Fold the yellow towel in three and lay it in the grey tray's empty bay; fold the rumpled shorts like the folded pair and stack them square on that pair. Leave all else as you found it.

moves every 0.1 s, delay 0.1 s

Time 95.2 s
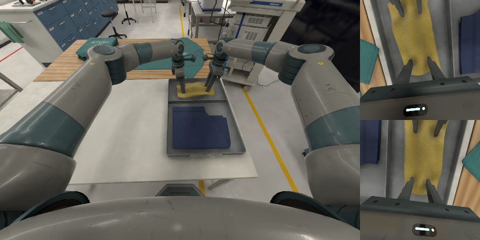C555 R545637410483599499497501600041e596553337 L507637408518598501503500400050e441556342 E500554

L499501499
R500501499500500500496 L499501499500500500496
hold
R499501499500500500496 L499501498500500500496
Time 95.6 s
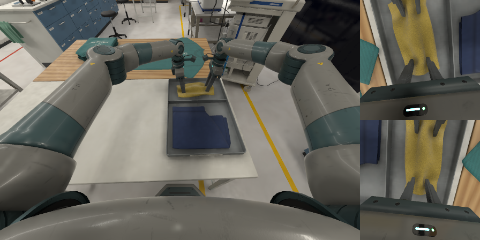C555 R545637410483598498497501600034e596553337 L507637408518598501503500400043e441556342 E500554

R499501499500500500504 L499501498500500500504
hold
hold
hold
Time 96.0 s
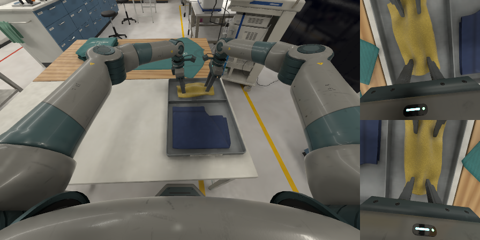C555 R545637410483598498497501600038e595553337 L507638408518598501503500400047e441556342 E500554

R500501498501500499507 L499500498499500500506
hold
R500502498500500500506 L499501498500500500506
hold
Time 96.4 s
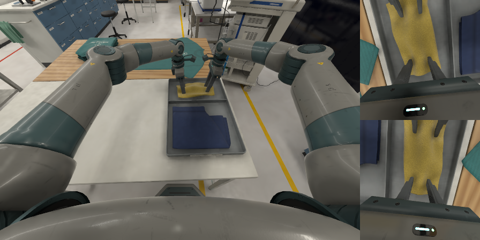C555 R545637410483599499497500600050e596552337 L507638408518598500503500400058e442556342 E500554

R500501498500500500507 L499501499500500500506
hold
R499501499500500500507 L499501499500500501506
R499502499
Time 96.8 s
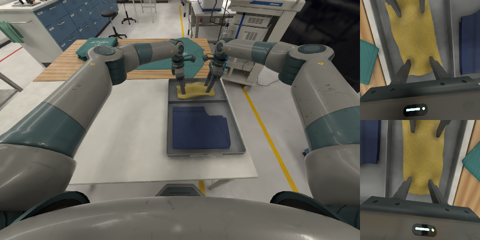C555 R545637410483599499497501600057e596553337 L507638408518598500503500400064e442556342 E500554

R499502498500500500507 L499501498500500500506
R499501498
R500501498500500500507 L499501498500500500506
hold
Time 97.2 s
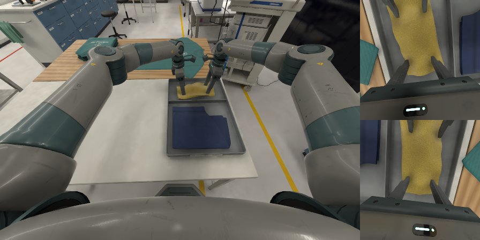C555 R545638410483598499497501600071e596553337 L507638408518598500503500400076e442556342 E500554

R499501498500500500506 L500500498500500500506
R499502498
R499502498500500499507 L500501498501500500506
hold
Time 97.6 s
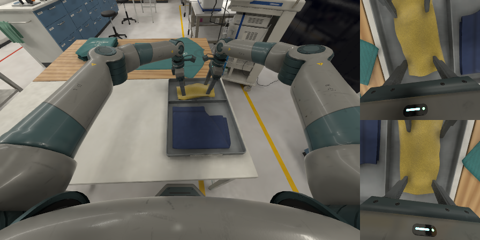C555 R545638410483598499497501600090e595553337 L507638408518598500503499400094e442556342 E500554

R499501498500500500507 L499501498501500500506
hold
R500501499501500500507 L499501498500500500506
R500502499
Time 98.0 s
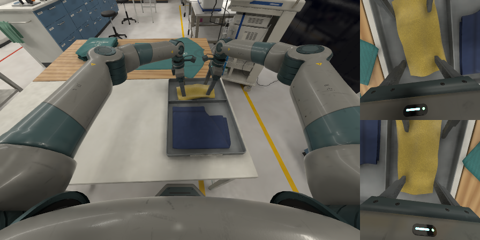C555 R545638410483598498497501600104e595553337 L507638408518598500503500400105e442556342 E500554

R500502498501500500506 L499501499500500500506
hold
R499501498500500500507 L500501499501500500506
hold
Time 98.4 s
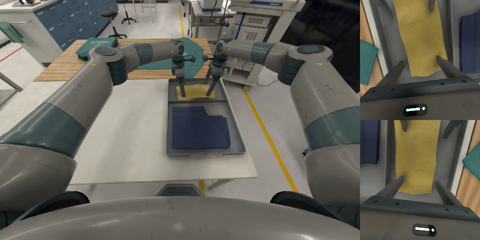C555 R545638410483598499497501600117e595553337 L507638408518598500503499400117e442557342 E500554

R499502499501500500507 L500501498501500500506
R499502499501500500500
R500501499
hold
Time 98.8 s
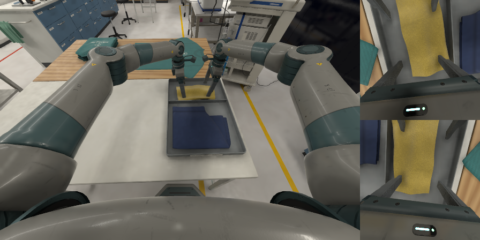C555 R545638410483598498497501600124e595553337 L507638408518598500503499400123e442557342 E500554

L499501499
hold
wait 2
R500500499 L499499499
R500497499 L499496499
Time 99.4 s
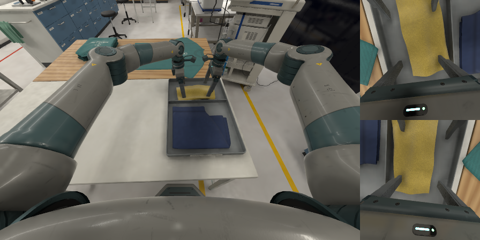C555 R545638410483598498497501600124e595553337 L507638408518598500503499400123e442557342 E500554

R500494499502500500500 L499492499
R500490498 L499489498502500500500
R500486498503499500500 L499485498
R500483498503499500494 L499483497503500500494
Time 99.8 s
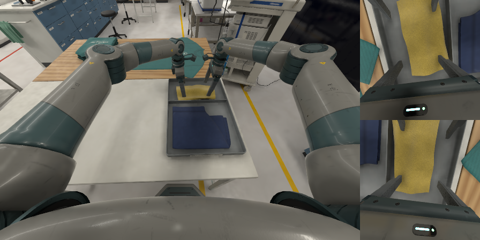C555 R545636410483599500497500600124e597551336 L507635408517598501503501400123e441554342 E500554

R500485498503499500500 L498486497
R500490497502500500481 L498490497502499500478
R499495495 L499495495
R500498494501500500482 L500497493500500500482
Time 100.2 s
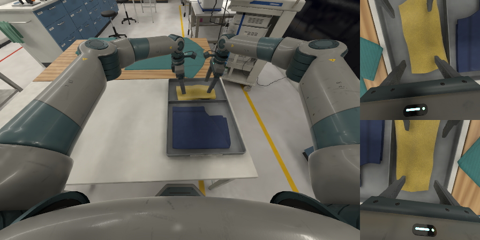C555 R545632410483598502496497600099e599549335 L506632407517598503503503400099e438552342 E500554

R500498491 L499498490500500500500
R500498489500500500482 L499499488500500500482
R500498487 L499499486
R499499486500500500482 L499499484500500500481
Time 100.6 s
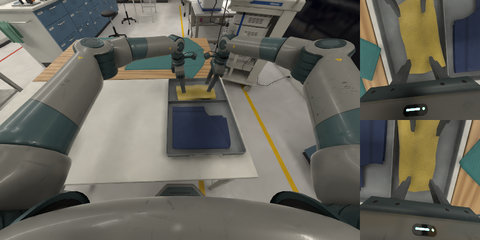C555 R545632407483598503496497600063e602548334 L506632404517598503504503400063e436551342 E500554

R499499484 L499499483
R499499482500500500482 L499499481500500500482
R500499480 L499499479
R500499479500500500488 L500499477500500500489
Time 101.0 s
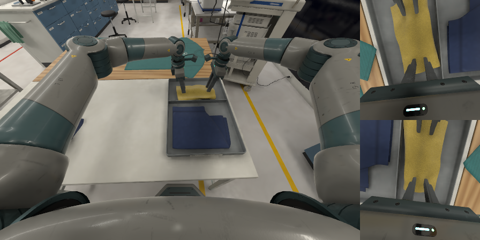C555 R545632402483598503496496600027e606547332 L506632399517598504504503400026e432549342 E500554

R500499480 L500499479
R499499482500500500495 L500499481500500500495
R499499486 L499499485
R499499490 L499499489
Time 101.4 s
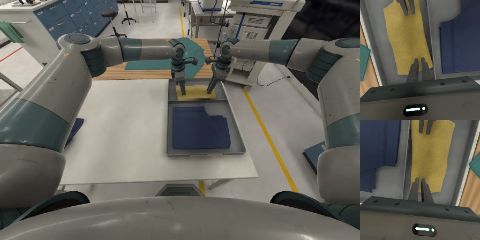C555 R546632395483598503496496600009e611546330 L507632392517598504504503400010e427548341 E500554

hold
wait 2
R500500498 L500500498
R500502498 L500502498
R500506499499500500500 L500506498
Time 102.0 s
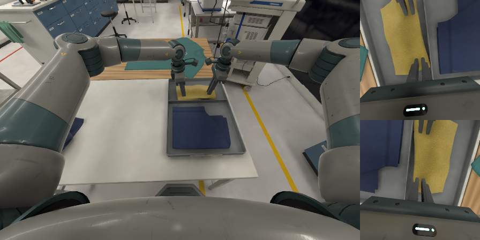C555 R546632394483598503496496600009e612546329 L507632391517598504504503400010e426548341 E500554

R499509499 L499509499
R499511499 L499511499
R499511499 L499512499499500499500
R499509499 L500510499
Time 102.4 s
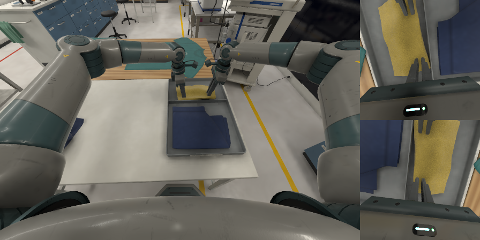C555 R546635394483598502496497600009e612548330 L507635390517598504504503400010e426550341 E500554

R499506499 L499507499
hold
hold
R499501498499500500500
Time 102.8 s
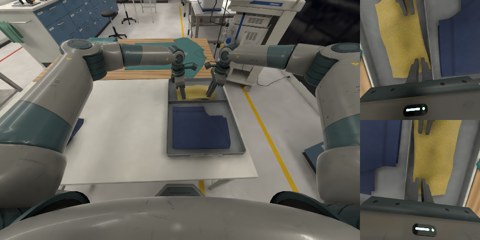C555 R546637394483598502496497600009e611549330 L507637391518598503504502400010e426551341 E500554

Re494499503
Le504499501
hold
hold
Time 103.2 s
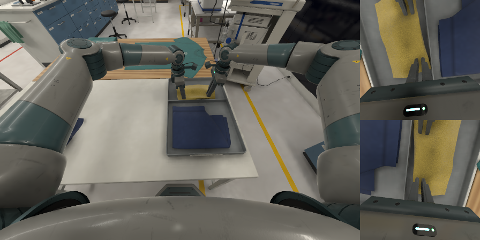C555 R546637394483598502496498600009e611547330 L507637391518598503504502400010e427551341 E500554

hold
L500500499
hold
R499502498 L500501499
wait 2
L500501499
R499502498
hold
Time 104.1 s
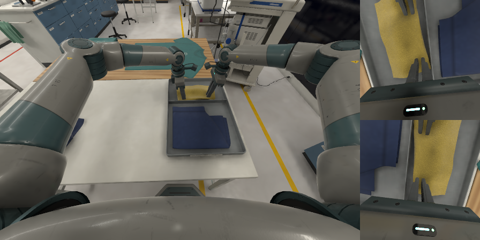C555 R546638394483598502496497600009e611548331 L507638391518598503504502400010e427551342 E500554

L500501499
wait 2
R499502500 L500501500
R499502502500500500509 L500501502500500500508
R499502504 L500501504
R499502505500500500508 L500501505500500500510
R499502505 L499501506
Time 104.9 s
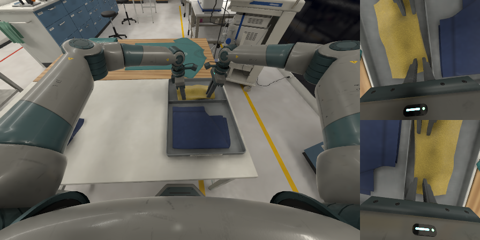C555 R546638395483598502496497600018e610548331 L507638392517598503504502400017e428551342 E500554

R499502505500500500508 L499501505500501500508
R500502505 L499501505
R500502504499500500507 L499501505501500500508
R500502504 L499501505
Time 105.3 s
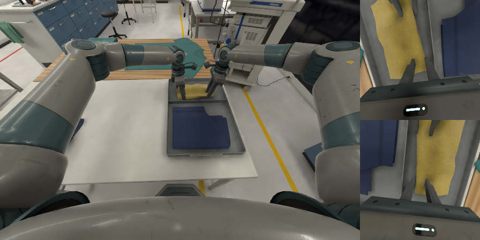C555 R545638397483598502496497600040e609549332 L507638394517598503503502400040e429552342 E500554

R499502505499500500508 L499500505500500500508
R499502505 L499500505
R499501505500500500508 L499500506500500500508
R500501505 L499501506
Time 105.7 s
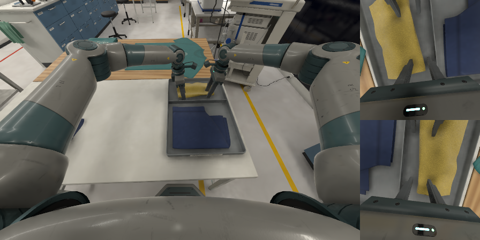C555 R545638399482598502496498600048e607549332 L507638395518598503503502400048e430552342 E500554

R499501504500500500508 L499500505500500500507
R499501504 L499500505
R499501505500500500508 L499500505500500500508
R500501505 L500501505
